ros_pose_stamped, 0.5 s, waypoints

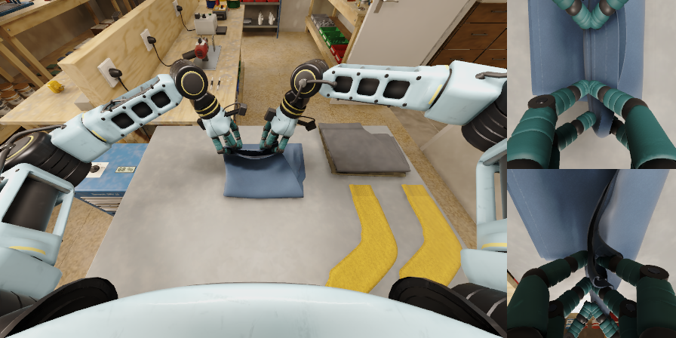R 496 -47 266, -1 34 -94, -100 0 1, 3, tips 19 -8 128, 19 12 128, -19 5 133, -19 -5 133. L 494 62 266, 0 -34 -94, -100 0 0, 0, tips 19 2 132, 19 -8 133, -19 -2 126, -19 16 128. Base. Head 0 55. Camera 134 0 661, 57 0 -82, 0 -100 0
right_pose: {position: {x: 0.4956, y: -0.0473, z: 0.2659}, orientation: {x: -0.697, y: 0.696, z: 0.125, w: 0.118}}
right_gripper: {position: 0.0032}
right_thumb: {thumb_x: 0.0187, thumb_y: -0.0077, thumb_z: 0.1282}
right_index: {index_x: 0.0186, index_y: 0.0117, index_z: 0.1280}
right_middle: {middle_x: -0.0186, middle_y: 0.0048, middle_z: 0.1327}
right_ring: {ring_x: -0.0186, ring_y: -0.0053, ring_z: 0.1328}
left_pose: {position: {x: 0.4944, y: 0.0616, z: 0.2661}, orientation: {x: 0.696, y: -0.697, z: 0.122, w: 0.124}}
left_gripper: {position: 0.0000}
left_thumb: {thumb_x: 0.0186, thumb_y: 0.0021, thumb_z: 0.1317}
left_index: {index_x: 0.0186, index_y: -0.0079, index_z: 0.1329}
left_middle: {middle_x: -0.0186, middle_y: -0.0021, middle_z: 0.1262}
left_ring: {ring_x: -0.0186, ring_y: 0.0160, ring_z: 0.1282}
base: {forward: 0.0000, left: 0.0000, turn_left: 0.000}
head: {pan: -0.001, tilt: 0.958}

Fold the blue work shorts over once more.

right_pose: {position: {x: 0.4938, y: -0.0476, z: 0.2672}, orientation: {x: -0.697, y: 0.696, z: 0.123, w: 0.119}}
right_gripper: {position: 0.0000}
right_thumb: {thumb_x: 0.0191, thumb_y: -0.0023, thumb_z: 0.1251}
right_index: {index_x: 0.0186, index_y: 0.0015, index_z: 0.1237}
right_middle: {middle_x: -0.0186, middle_y: -0.0206, middle_z: 0.1181}
right_ring: {ring_x: -0.0186, ring_y: 0.0202, ring_z: 0.1183}
left_pose: {position: {x: 0.4924, y: 0.0617, z: 0.2672}, orientation: {x: 0.696, y: -0.697, z: 0.123, w: 0.123}}
left_thumb: {thumb_x: 0.0186, thumb_y: -0.0130, thumb_z: 0.1237}
left_index: {index_x: 0.0186, index_y: 0.0182, index_z: 0.1188}
left_middle: {middle_x: -0.0186, middle_y: 0.0041, middle_z: 0.1230}
left_ring: {ring_x: -0.0186, ring_y: 0.0088, ring_z: 0.1261}
base: {forward: 0.0001, left: -0.0001, turn_left: 0.000}
